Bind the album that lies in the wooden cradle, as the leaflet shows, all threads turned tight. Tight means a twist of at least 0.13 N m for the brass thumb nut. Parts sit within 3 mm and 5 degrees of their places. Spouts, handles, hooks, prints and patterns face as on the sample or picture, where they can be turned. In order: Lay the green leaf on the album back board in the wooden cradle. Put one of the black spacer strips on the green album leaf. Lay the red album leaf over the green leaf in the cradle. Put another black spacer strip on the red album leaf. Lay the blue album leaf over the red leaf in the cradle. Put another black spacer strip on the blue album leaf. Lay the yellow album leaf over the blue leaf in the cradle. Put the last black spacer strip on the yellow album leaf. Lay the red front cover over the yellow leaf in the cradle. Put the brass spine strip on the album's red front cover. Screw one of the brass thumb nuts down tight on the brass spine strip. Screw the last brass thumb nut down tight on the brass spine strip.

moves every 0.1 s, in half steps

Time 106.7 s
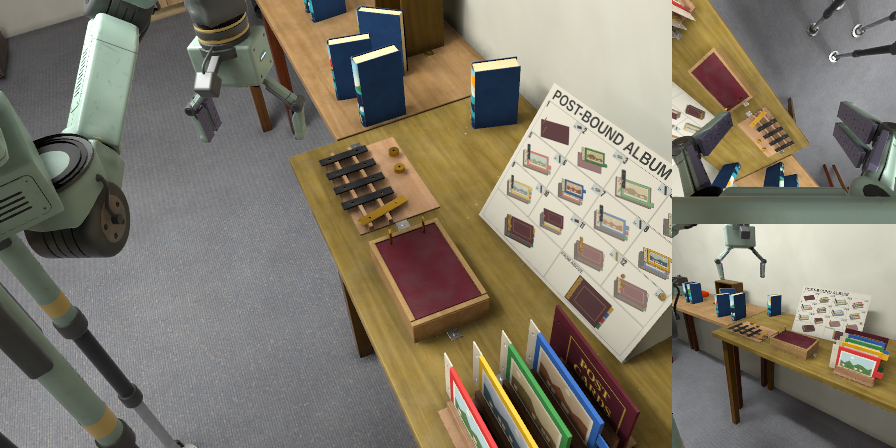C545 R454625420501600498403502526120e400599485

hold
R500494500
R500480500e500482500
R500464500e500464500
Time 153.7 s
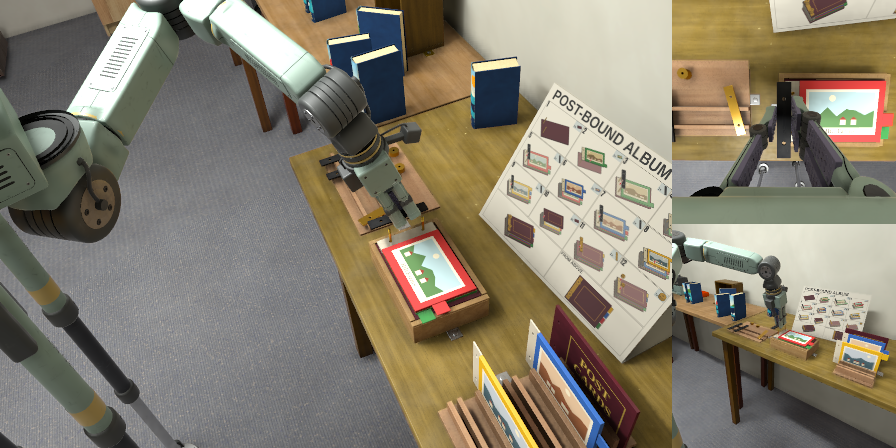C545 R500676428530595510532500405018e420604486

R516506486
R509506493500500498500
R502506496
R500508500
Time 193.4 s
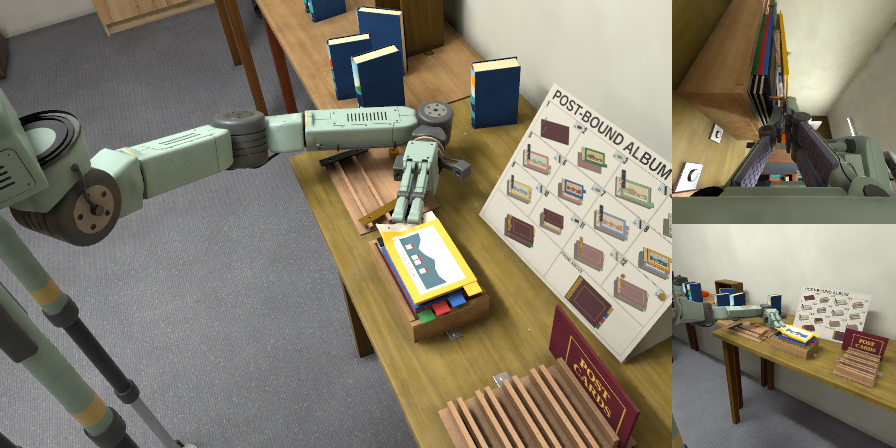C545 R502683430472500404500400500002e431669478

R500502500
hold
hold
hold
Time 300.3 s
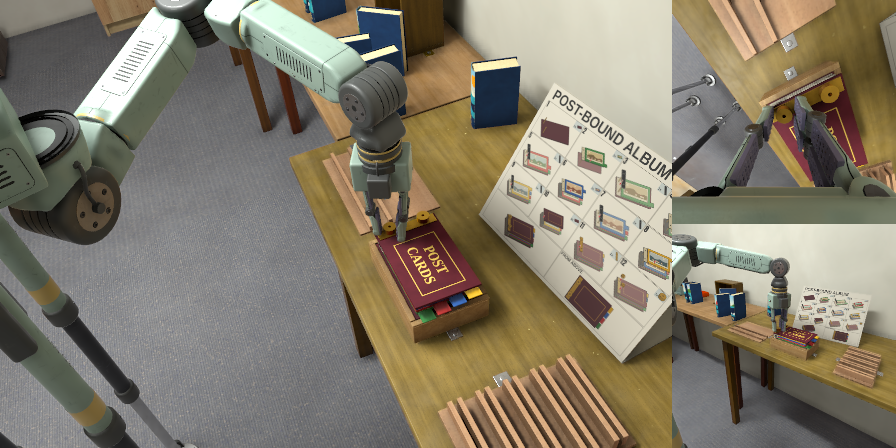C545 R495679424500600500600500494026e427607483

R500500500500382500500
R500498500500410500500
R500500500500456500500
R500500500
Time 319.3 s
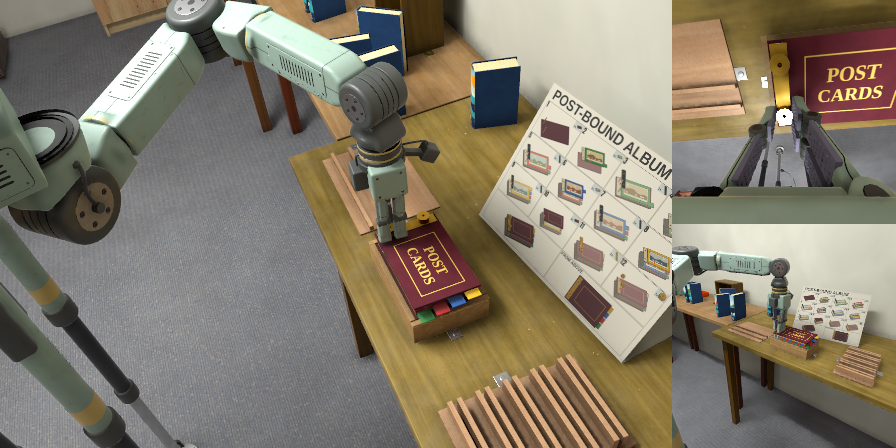C545 R495679424500600500512500401019e428616485

R500500498500618500500e503530504
R500500498500620500500
R500500498500616500500
R500500500498620502500
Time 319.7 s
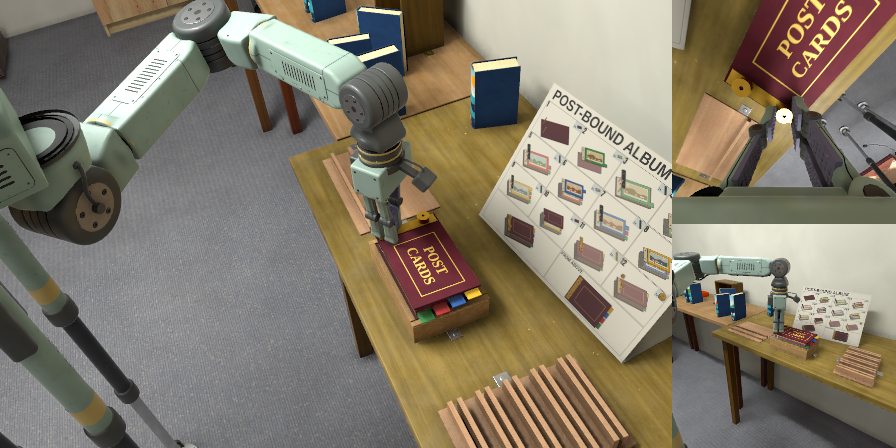C545 R495679424500600500433500426019e429621486

R500500500498618500500
R500502500500616500500
R500502498500618500500
R500500498500620502500
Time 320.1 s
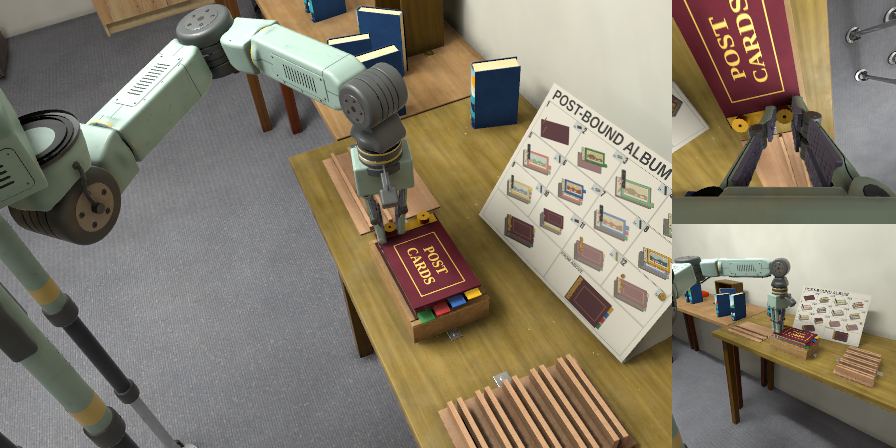C545 R495679424500600500400500492019e430624486

R500500500500616502500
R500500498498616500500
R500500500498618500500e502520500
R500500500500618500500
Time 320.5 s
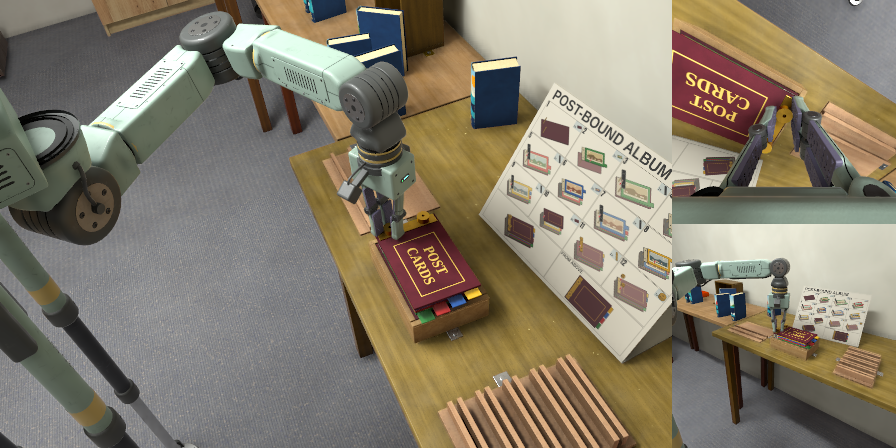C545 R495679424500600499436500577019e430627486

R500500500500618500500
R500500500500616500500
R500500498500620500500
R500500500500620500500
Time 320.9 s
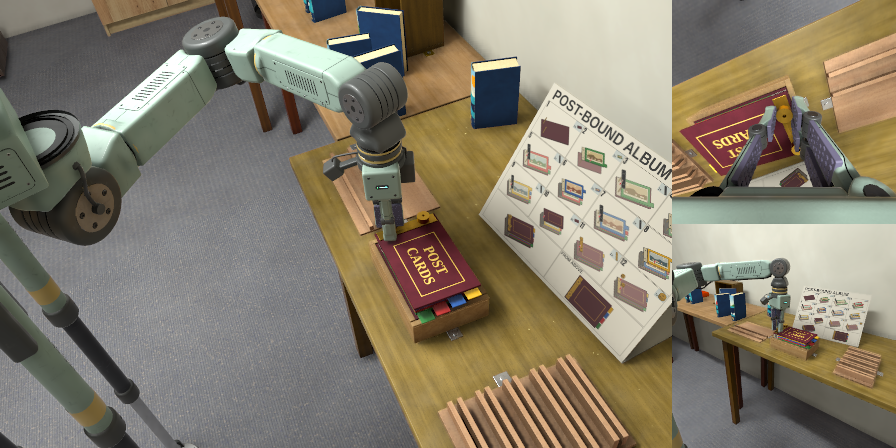C545 R495679424500600500516500599019e430630486

R500500500500616500500
R500500500500590500500
R502500498500546500500
R502500498500516500500
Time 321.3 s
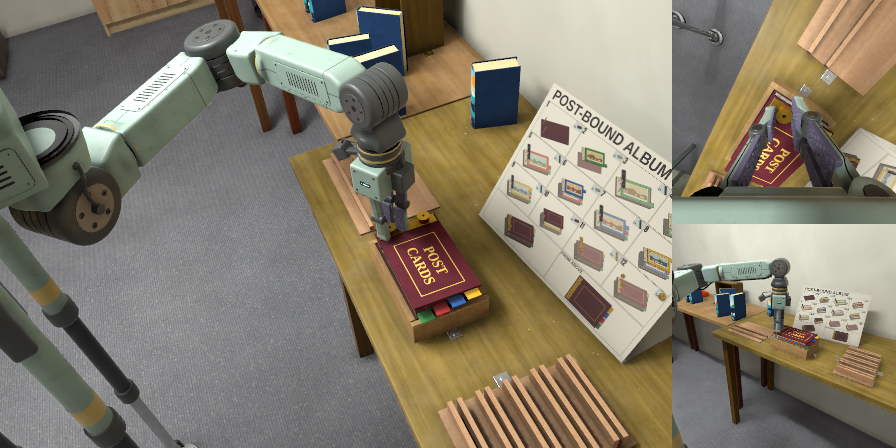C545 R495679424499600500562500578019e431631486

hold
hold
R500500498500500500510
R500500498500500500508e502510500
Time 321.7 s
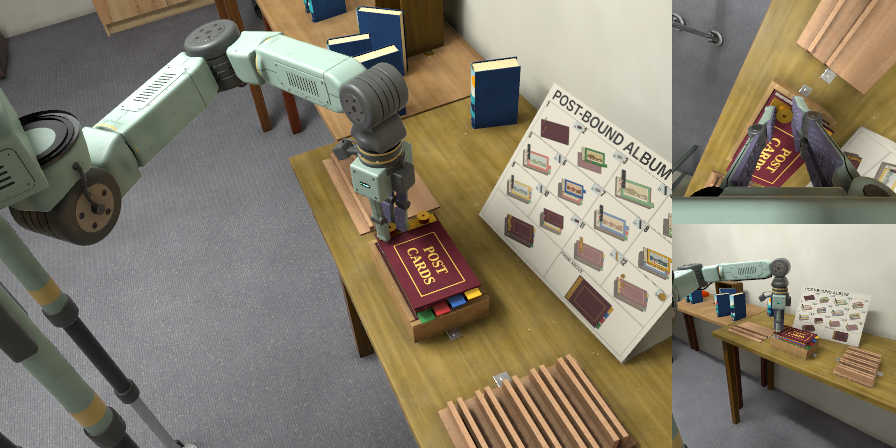C545 R495679424499600500563500578023e431631486

Re500510500
hold
R500502502500474500500
R502498500500430500500
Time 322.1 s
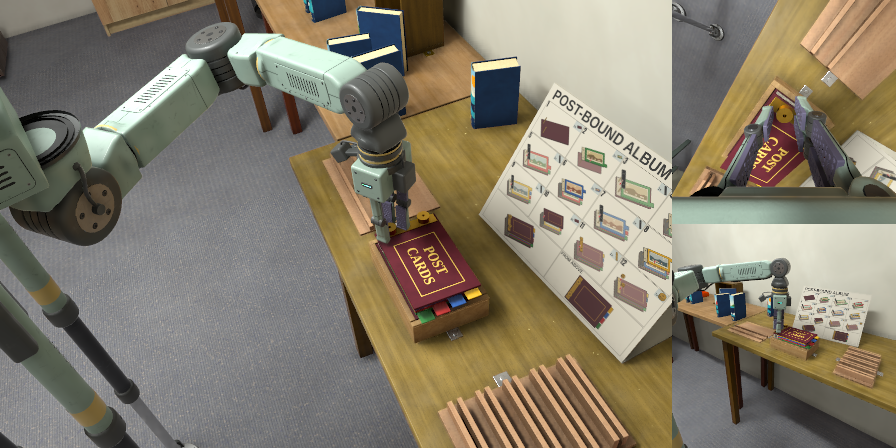C545 R495679424499600500557500582027e431632486

R500500500500400500500
R500500500500390500500
R500500500500386500500
R500500500500386500500
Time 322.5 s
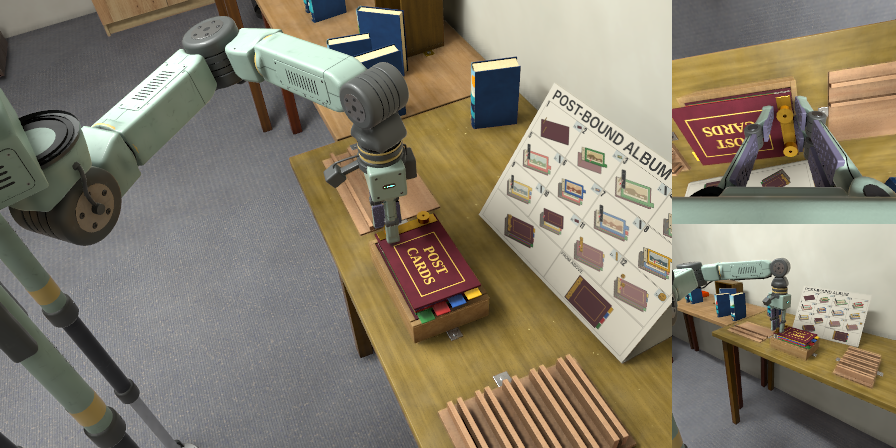C545 R495679424499600500474500596027e430629486

R500500500502414500500
R500500500500456500500
hold
hold
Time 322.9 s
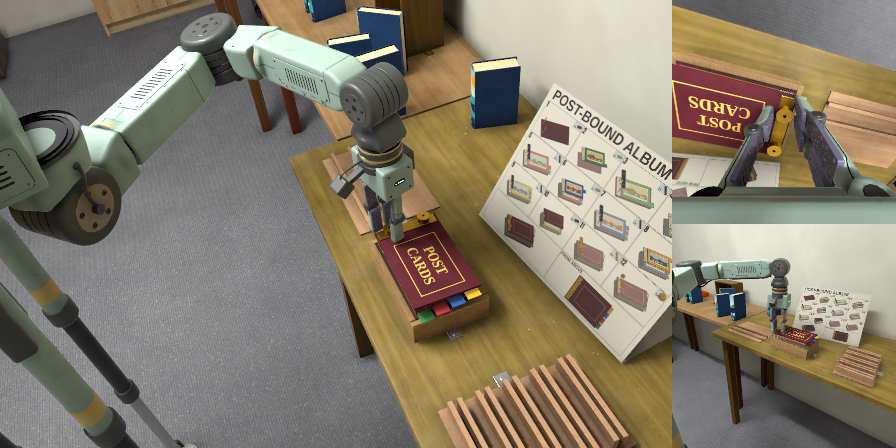C545 R495679424499600499447500585027e430628486

hold
R500500500500500500473
hold
hold
hold
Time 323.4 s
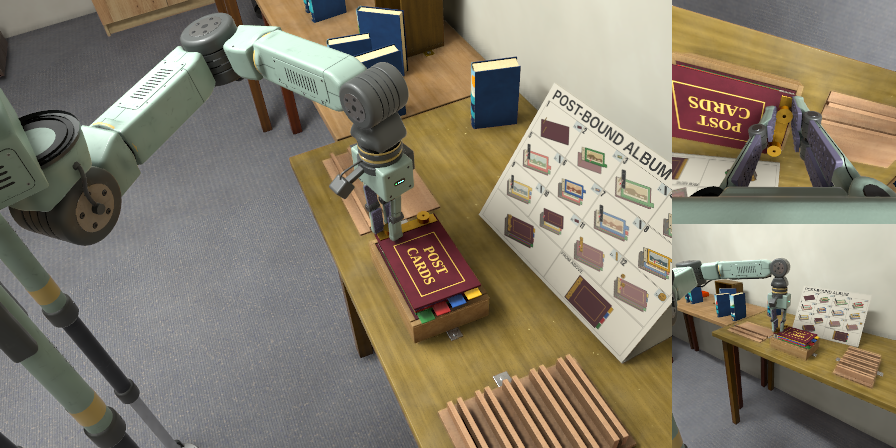C545 R495679424499600499447500585019e430628486

hold
hold
R500500500500526500500
R500500500500570500500
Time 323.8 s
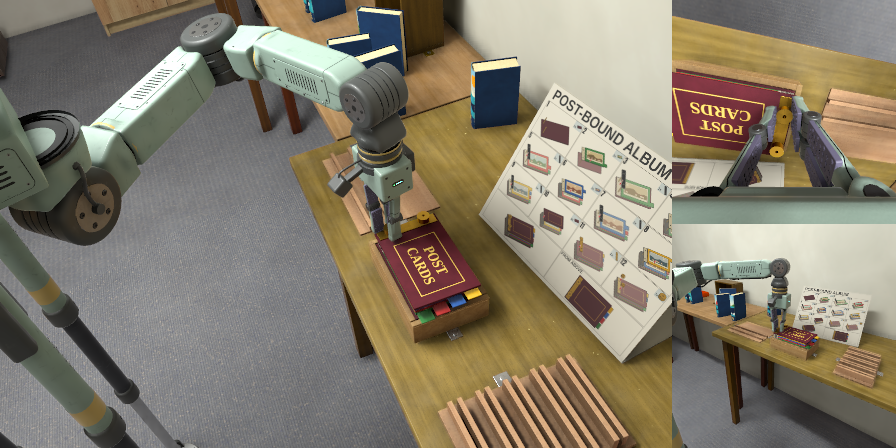C545 R495679424499600499452500588019e430628486

R500500500500602500500e504516499
R500500498500612500500
R500500500500588500500
R500500500500544500500
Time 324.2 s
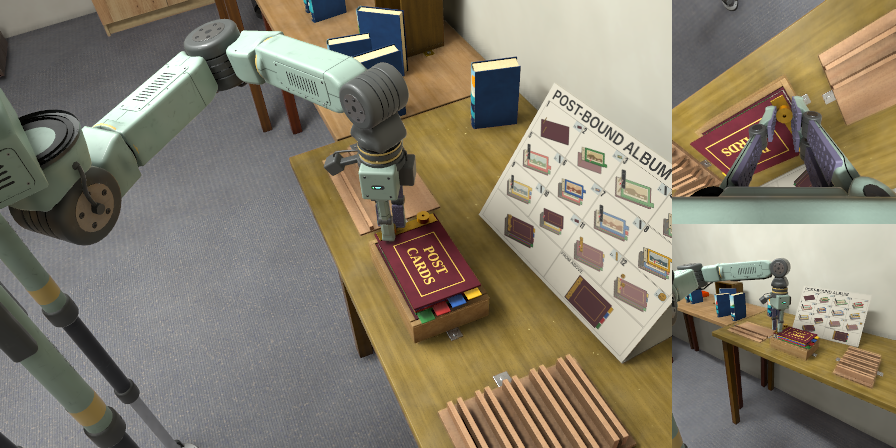C545 R495679424499600500524500597019e431631486

R500500500
hold
hold
R500500500500548500500
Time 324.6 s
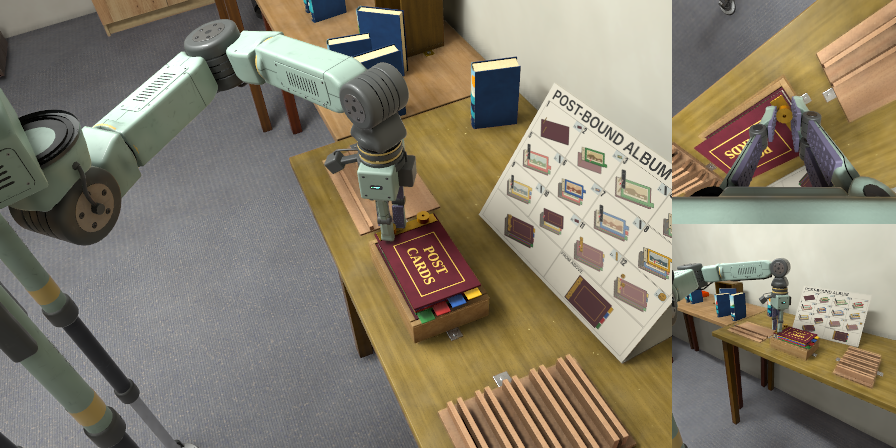C545 R495679424499600500530500595018e431631486

R500500500500588500500
R500500500500568500500
R502500498
hold
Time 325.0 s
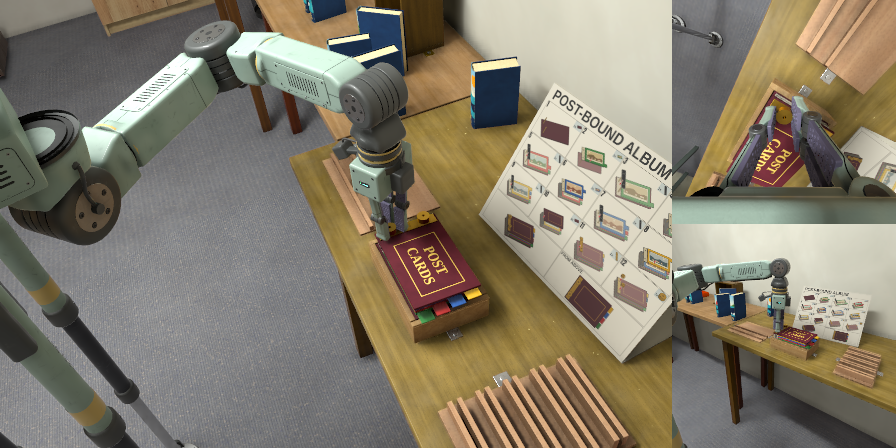C545 R494679424499600500564500577019e431631486

hold
R502500498498500498510
R502500498498500498508
hold
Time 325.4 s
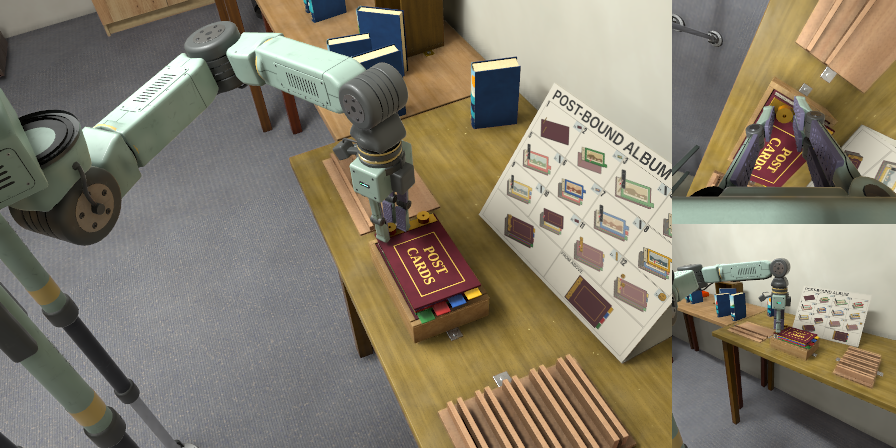C545 R495679424500600500564500577027e431631486

hold
R500500500500474500500
R500500500500430500500
R500500500500396500500
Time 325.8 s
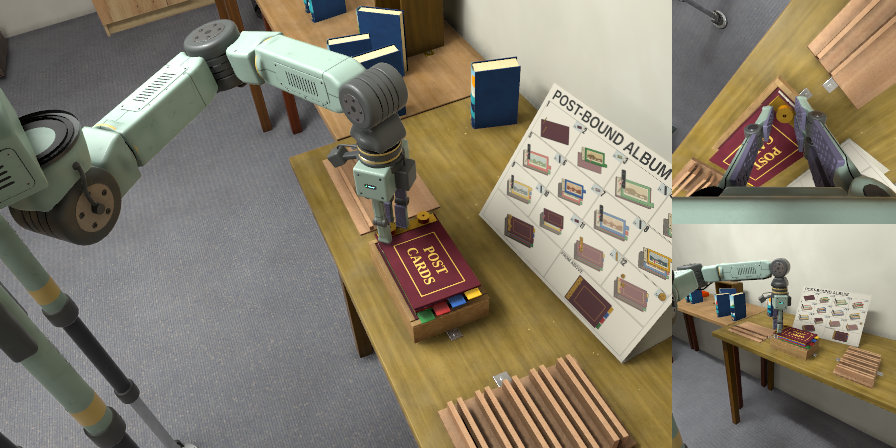C545 R495679424500600500536500593027e431631486

R500500500500384500500e500498500
R500500500500382500500
R500500500500382500500
R500500500500384500500
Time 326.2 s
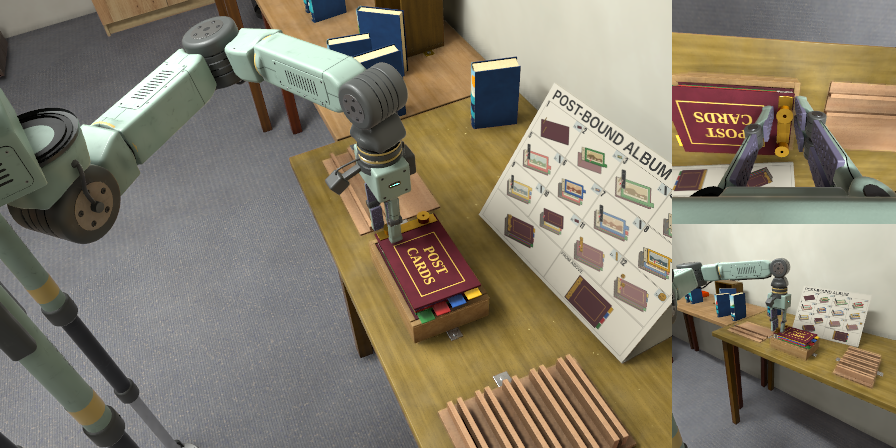C545 R495679424500600500453500588027e430629486

R500500500500382500500
R500500500500384500500
R500500500500382500500
R500500500500382500500
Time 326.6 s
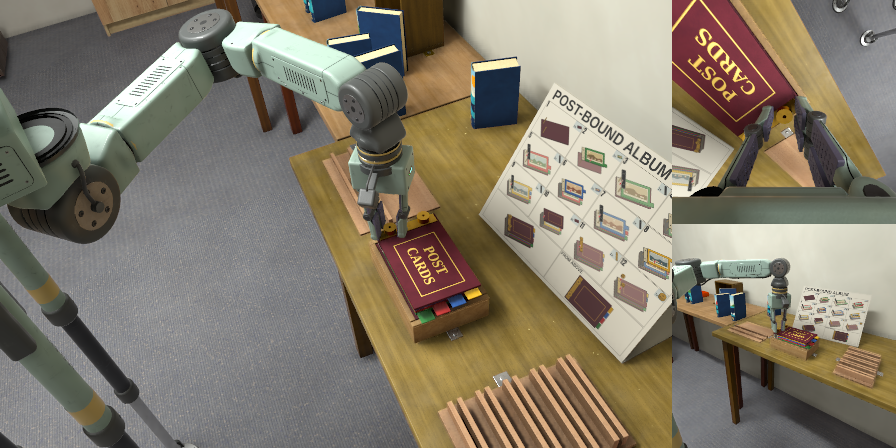C545 R495679424500600500403500522027e430626486

R500500500500384500500
R500500502500384500500
R500500502500384500500
R500500500500386500500
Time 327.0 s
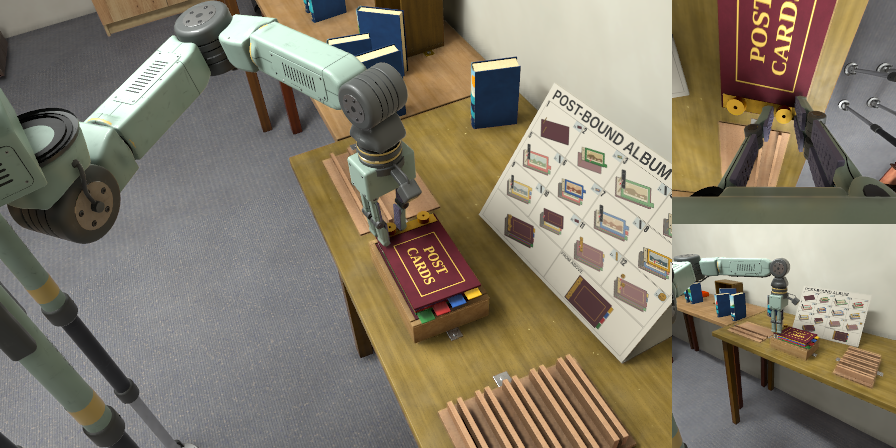C545 R495679424500600500413500451027e429623486

R500500500500382500500
R500500500500382500500
R500500500500382500500e498488498
R500498500500384500500
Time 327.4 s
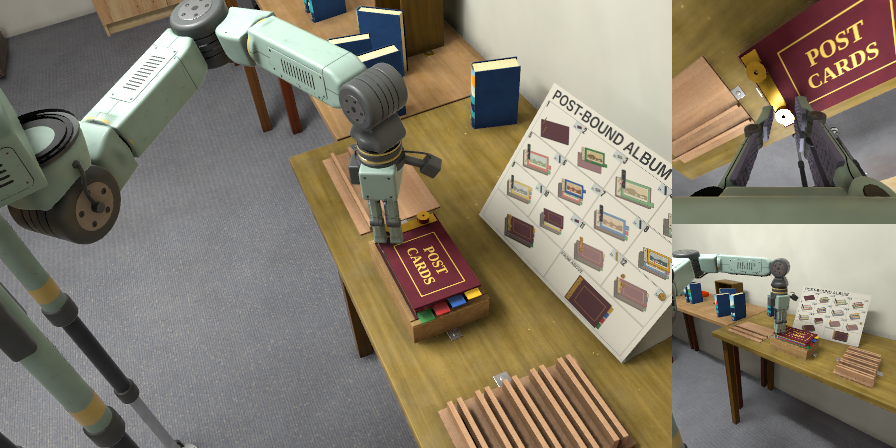C545 R495680424500600500491500400027e429619486

R500500500500384500500
R500500500500384500500
R500500500500382500500
R500500500500384500500
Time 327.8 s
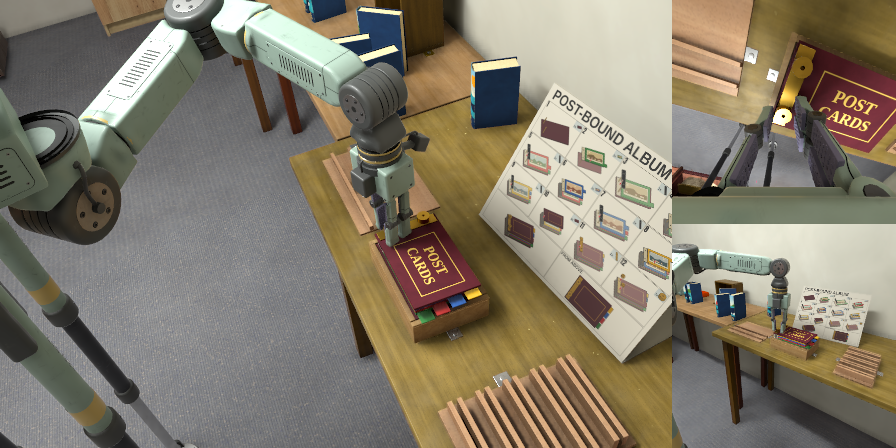C545 R495679424500600500569500428027e428614485

R500500500500382500500
R500500500500382500500
R498498500500386500500e497476494
R500500500500384500500
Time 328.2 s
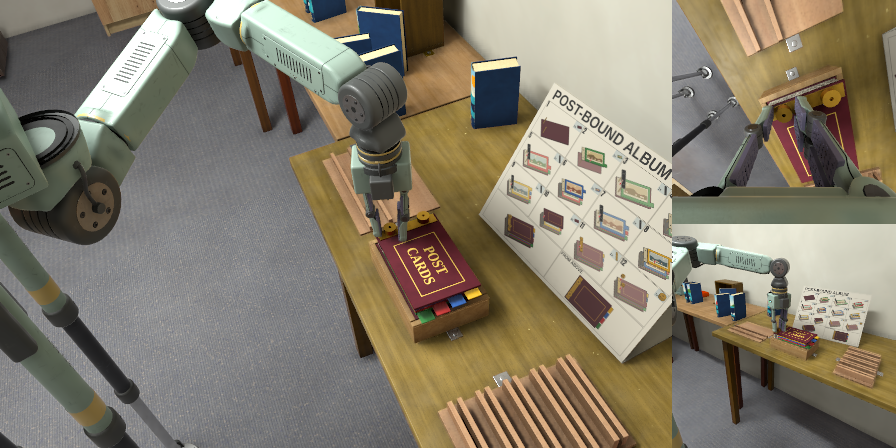C545 R495679424500600500600500504027e428608484

R500500500500382500500
R500500500500408500500
R500500500500456500500
hold
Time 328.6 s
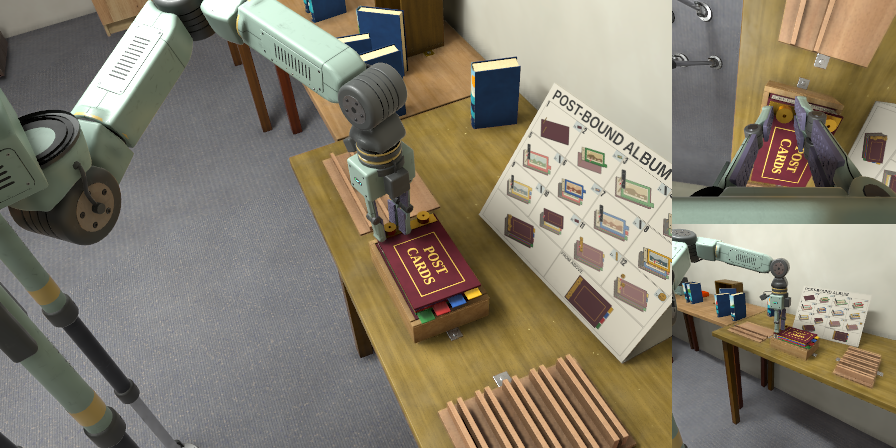C545 R495679424500600500584500554027e427603482

hold
R500500500500502502473
hold
R500500500500500500500
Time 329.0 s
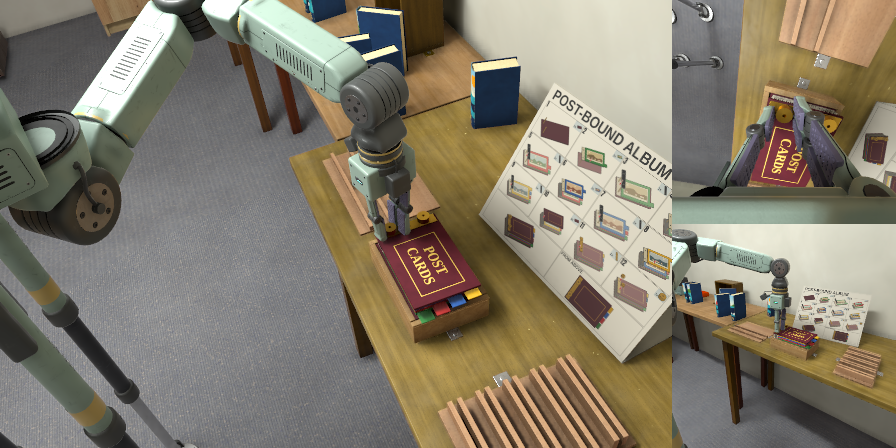C545 R495679424499600500584501554021e427603482

hold
hold
hold
R500500500500508500500
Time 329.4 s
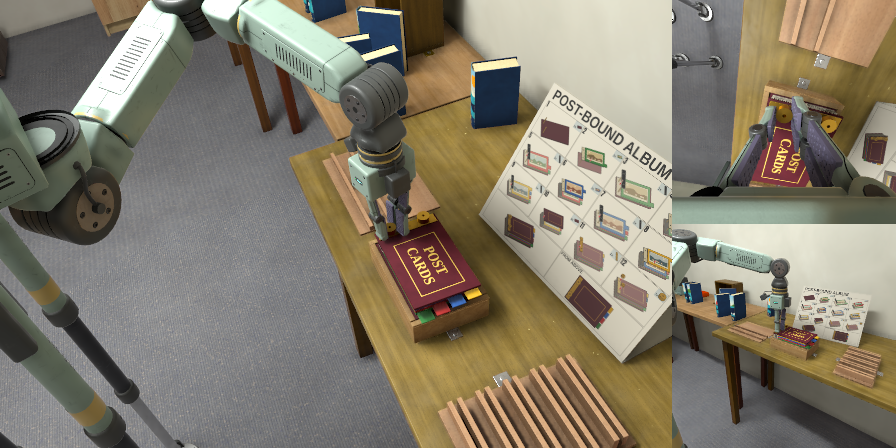C545 R495679424500600500584501554019e427603482

R500500500500546500500
R500500500500588500500e503526508
R500498500500610500500
R500498500498606500500
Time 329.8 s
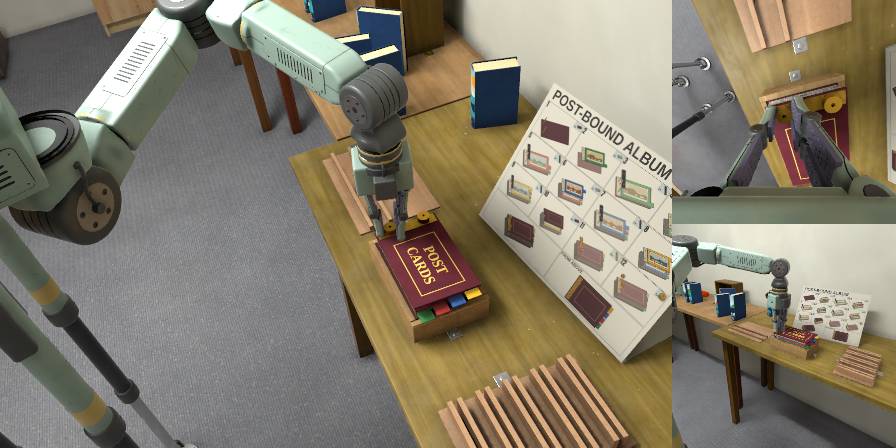C545 R495680424499600500600501495018e428608483

R500498500498568500500
R500498500500526500500
hold
hold
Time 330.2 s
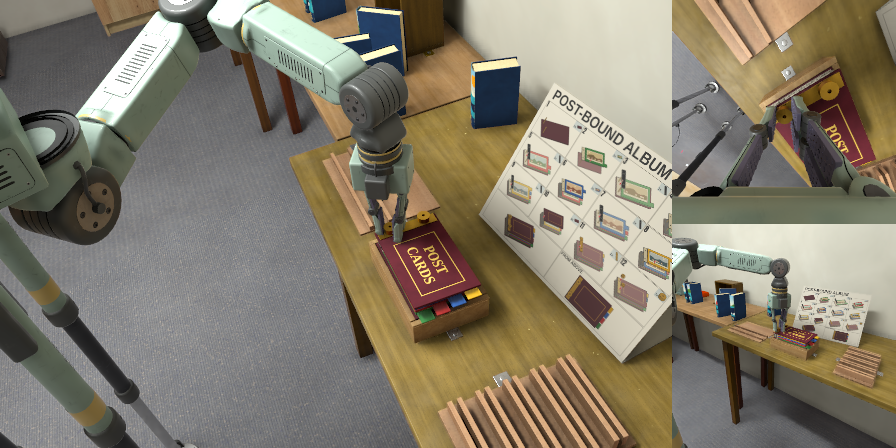C545 R495679424499600500597501475018e428610484

R500500500500546500500
R500500500500592500500
R500500500500612500500e503530506
R500498500498606500500
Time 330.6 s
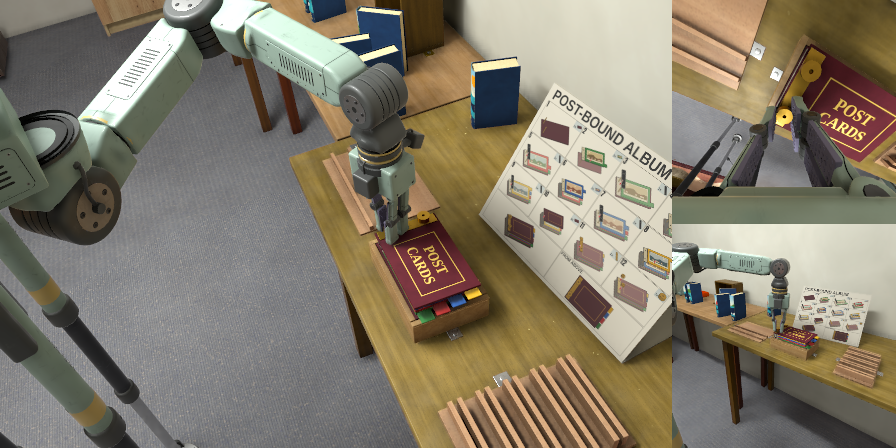C545 R495680424500600500564500423018e428613485

R500498500498570500500
hold
R500498498
R500498498500502500500
R500498498500502500510
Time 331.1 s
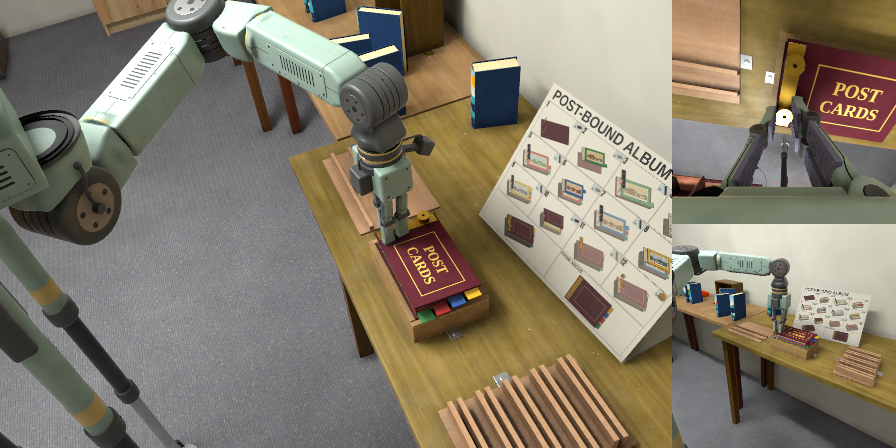C545 R495679424500600500547500412018e428615485

R500498498500500500509
hold
hold
R500500502
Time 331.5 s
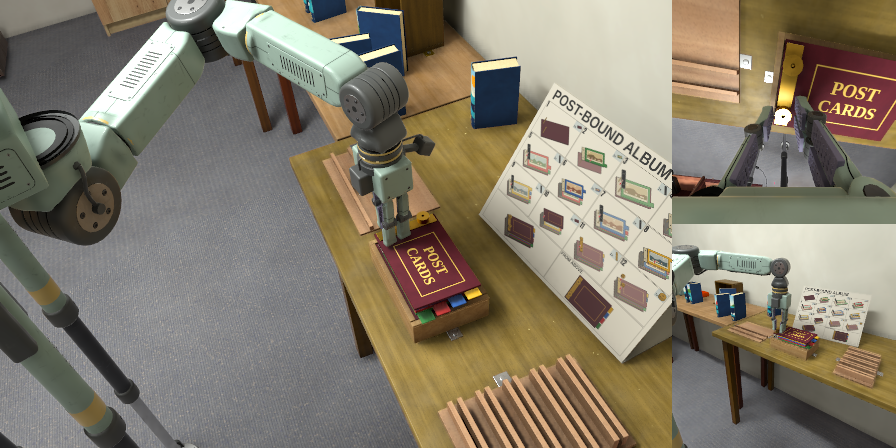C545 R495679424500600500547500412027e429615485

R498494502
R498484502
R494470501
R488458502
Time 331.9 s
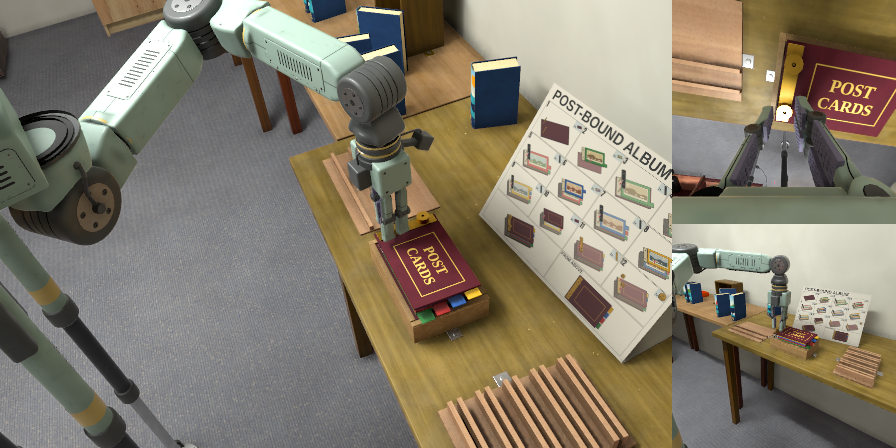C545 R494676424500600500547500412027e428613485

R477442505
R471434506
R463434507
R461442507
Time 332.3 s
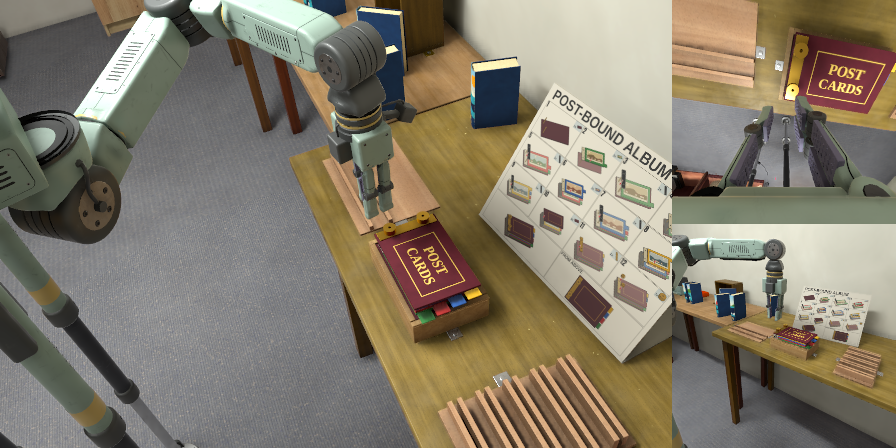C545 R488663425500600500547500412027e422607486

R463454509
R469468508
R477480505
R486488502
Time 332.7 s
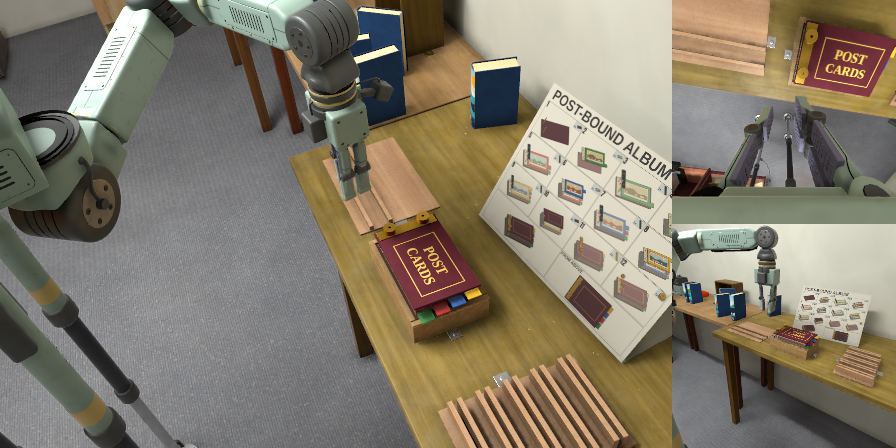C545 R481655427500600500547500412027e415603488

hold
hold
hold
hold
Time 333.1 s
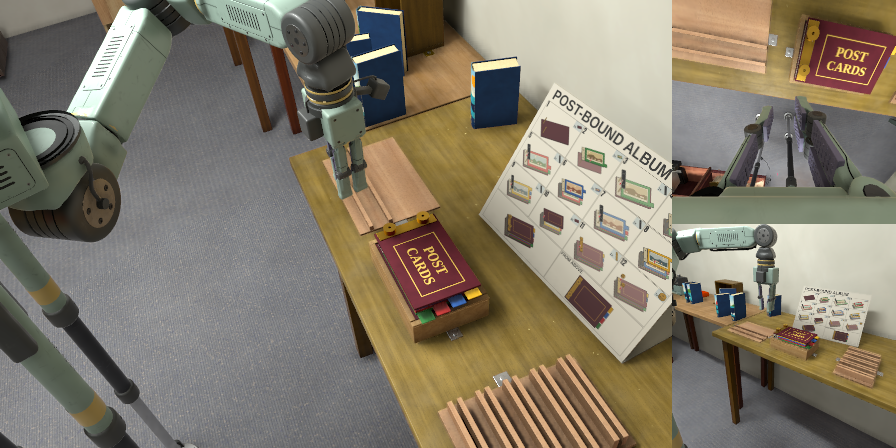C545 R481654427500600500547500412027e415603488

hold
hold
hold
hold
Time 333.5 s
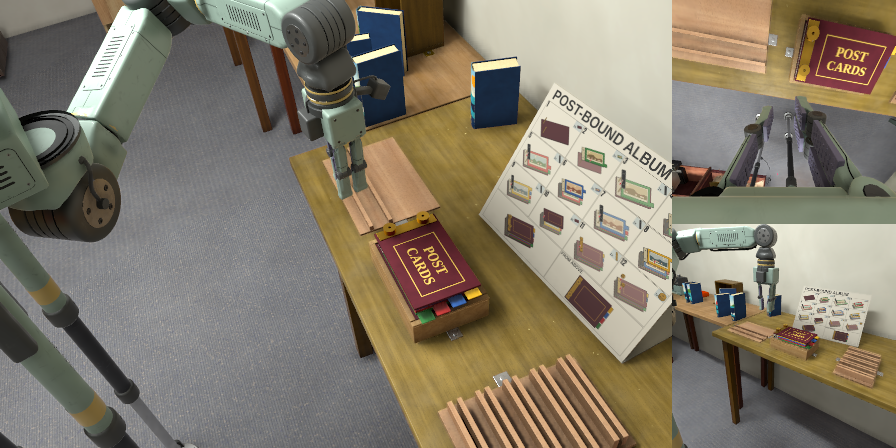C545 R481654427500600500547500412027e415603488

hold
hold
hold
hold
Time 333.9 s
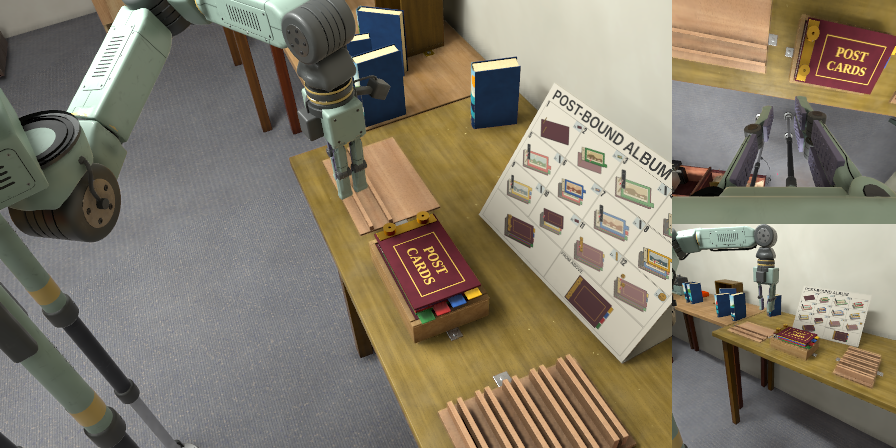C545 R481654427500600500547500412027e415603488

done
